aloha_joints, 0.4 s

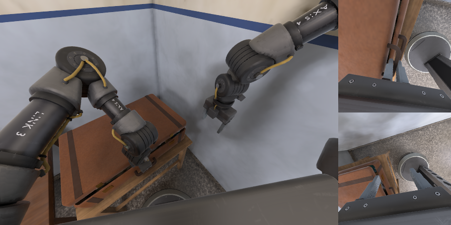R joints 138 25 -146 136 -40 12 69, 394 -247 337, 0 1 -100, -90 -43 0, 81. L joints 100 -9 -126 134 -65 -20 167, 331 91 177, 17 9 -98, -85 -49 -19, 10. Torso joints 719. Base. Head -9 49. Camera 127 -12 752, 65 -10 -75, -15 -99 0
[1.751, -0.153, -2.200, 2.331, -1.142, -0.349, 2.912, 0.09, 2.408, 0.440, -2.542, 2.366, -0.703, 0.208, 1.200, 0.73, 0.719, 0.000, 0.000, 0.000, -0.150, 0.851]

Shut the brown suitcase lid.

[1.737, -0.139, -2.204, 2.318, -1.134, -0.344, 2.876, 0.06, 2.407, 0.438, -2.542, 2.365, -0.703, 0.208, 1.201, 0.73, 0.719, 0.000, 0.000, 0.000, -0.150, 0.851]
